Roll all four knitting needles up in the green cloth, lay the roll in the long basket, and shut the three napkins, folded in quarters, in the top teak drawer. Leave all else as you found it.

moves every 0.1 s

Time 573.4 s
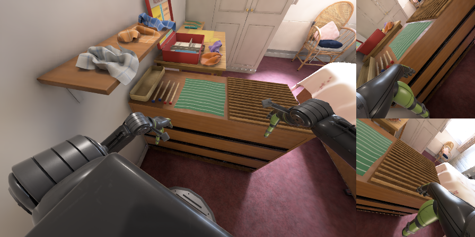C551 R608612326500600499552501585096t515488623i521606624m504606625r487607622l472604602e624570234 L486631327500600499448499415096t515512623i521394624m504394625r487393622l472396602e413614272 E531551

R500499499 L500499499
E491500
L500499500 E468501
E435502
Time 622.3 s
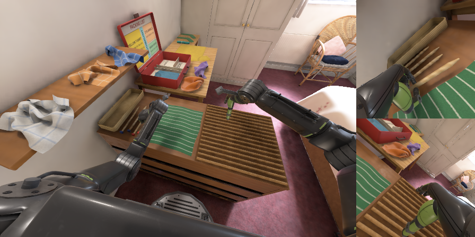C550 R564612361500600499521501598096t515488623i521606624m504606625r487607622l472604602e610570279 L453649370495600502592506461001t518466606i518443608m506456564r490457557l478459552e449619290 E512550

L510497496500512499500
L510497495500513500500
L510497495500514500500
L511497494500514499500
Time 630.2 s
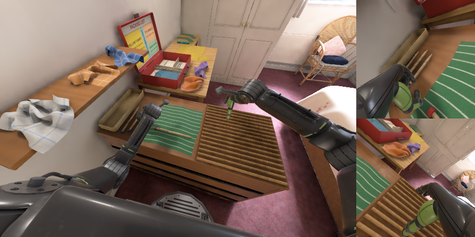C550 R564612361500600499521501598096t515488623i521606624m504606625r487607622l472604602e610570279 L451647369496600504577505436010t517471606i517435608m506457574r490460566l479461559e438621285 E512550

L482502505500485500500
L484502505500486500500
L485502505500487501500
L486502505500488501500
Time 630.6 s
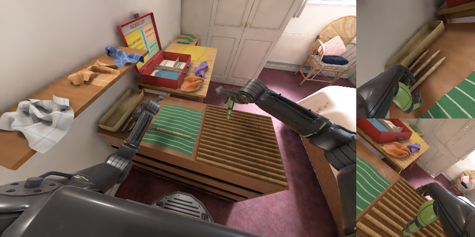C550 R564612361500600499521501598096t515488623i521606624m504606625r487607622l472604602e610570279 L444649372495600502589506454010t517471606i517435608m506457574r490460566l479461559e440619289 E512550

L489503503500490500500
L491503502501491500500
L494503501500493500500
L496503501500495500500
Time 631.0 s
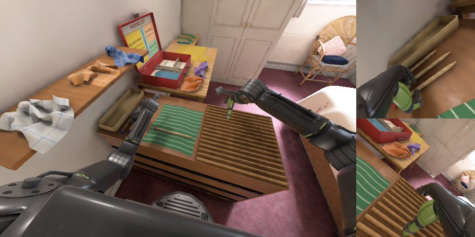C550 R564612361500600499521501598096t515488623i521606624m504606625r487607622l472604602e610570279 L440651373495600502594506466010t517471606i517435608m506457574r490460566l479461559e442617291 E512550

L498504500500497500500
L499506500500498500500
L499507500
L500507499t500499500i500501500
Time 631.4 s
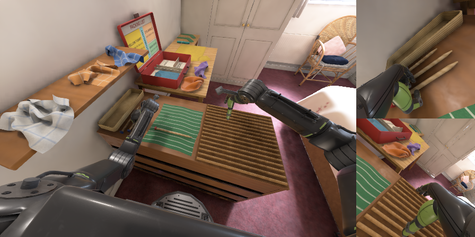C550 R564612361500600499521501598096t515488623i521606624m504606625r487607622l472604602e610570279 L439654373495600501595506470010t517471606i517435608m506457574r490460566l479461559e443617292 E512550

L501505498
L501504499
L502503499t500497499i500503499r500500499
L504503498t500499500i500501500r499500500
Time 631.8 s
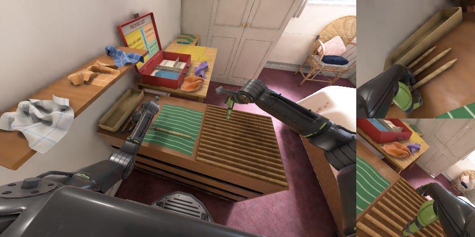C550 R564612361500600499521501598096t515488623i521606624m504606625r487607622l472604602e610570279 L440656373495600501595506470008t517470606i518436608m506457574r490460566l479461559e443617291 E512550

L504502498t500497499i500503499r500500499l500500499
L503502498t501494497i501507497m500500497r500500497l500500497
L502502499t501492496i502508496l501500497
L501501499t500502501i500498501m500500501r500500502l500500501
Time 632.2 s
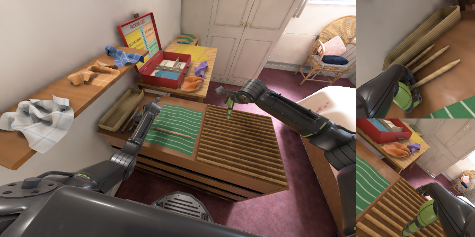C550 R564612361500600499521501598096t515488623i521606624m504606625r487607622l472604602e610570279 L441657373494600501595506470000t518464604i519442605m506457571r490460563l479461557e444618291 E512550

L500500499t499505503i499495503r500500502l500500502
Lt499506503i498495503r500500502
Lt499503502i499498501r500500501l500500501
hold
Lt500497501i500505500
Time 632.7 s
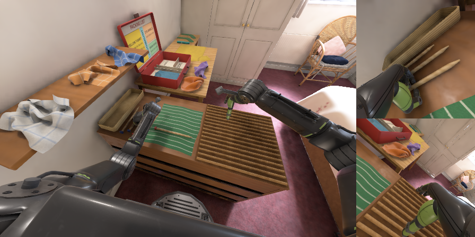C550 R564612361500600499521501598096t515488623i521606624m504606625r487607622l472604602e610570279 L441657373495600502595506470006t517468606i518437608m506457574r490460566l478461559e444618291 E512550

hold
Lt501496500i501506499
Li501506500
Lt500501499i500502499
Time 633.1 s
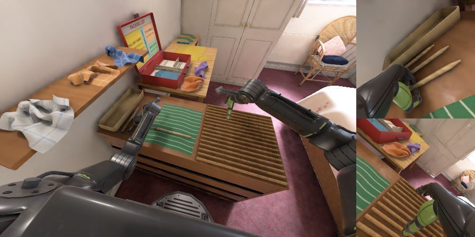C550 R564612361500600499521501598096t515488623i521606624m504606625r487607622l472604602e610570279 L441657373495600502595506470001t517466606i518442608m506457574r490460566l478461559e444618291 E512550

Lt500499498i500503497m500500498r500500498l501500498
Lt500498498i500502498m500500497r500500497
Lt501496499i501503499m500500497r500500497l501500497
Lt500498500m500500497r500500497
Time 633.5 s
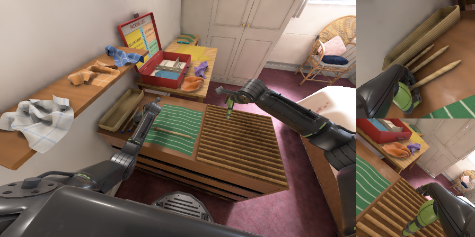C550 R564612361500600499521501598096t515488623i521606624m504606625r487607622l472604602e610570279 L441657373495600502595506470001t518466605i519443607m507457571r490460563l479461557e444618291 E512550

Lm500500497r500500497l500500498
Lm500500497r500500497l500500498
hold
Lm500500497r500499498l500499498
hold
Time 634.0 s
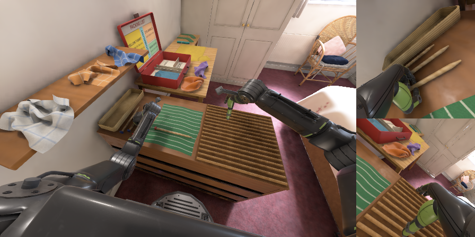C550 R564612361500600499521501598096t515488623i521606624m504606625r487607622l472604602e610570279 L441657373495600502595506470001t518466606i519443608m507457567r491460560l479461554e444618291 E512550

hold
Lm500499499r499499499l500499499
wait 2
L500497499
L500494499
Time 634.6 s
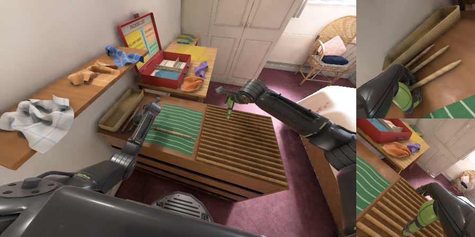C550 R564612361500600499521501598096t515488623i521606624m504606625r487607622l472604602e610570279 L441657372495600501595506470001t518466606i519443608m507456564r490459558l478459553e444618291 E512550

L500491500t500496499i500504498r500499499
L500490500
L500489499
L500489499e497498503
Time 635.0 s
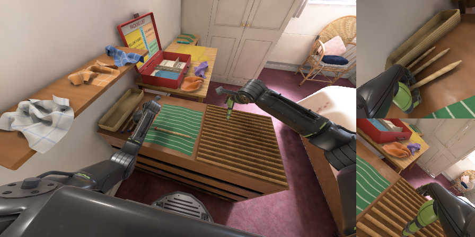C550 R564612361500600499521501598096t515488623i521606624m504606625r487607622l472604602e610570279 L441654372495600501595506470001t517466606i518443608m507456564r490458557l478459552e444617291 E512550

L501490499e497498503
L501492499
L502493499500501500500
L504494498500503500500
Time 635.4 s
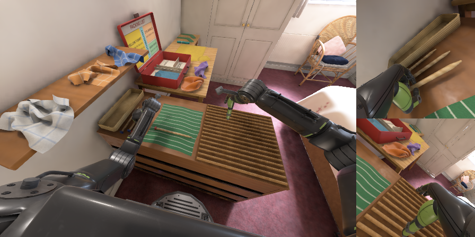C550 R564612361500600499521501598096t515488623i521606624m504606625r487607622l472604602e610570279 L442650372495600502595506469001t517466606i518443608m507456564r490458557l478459552e443617292 E512550

L507494497500506500500
L509494496500508499500
L511495496500511499500
L513495495499513499500
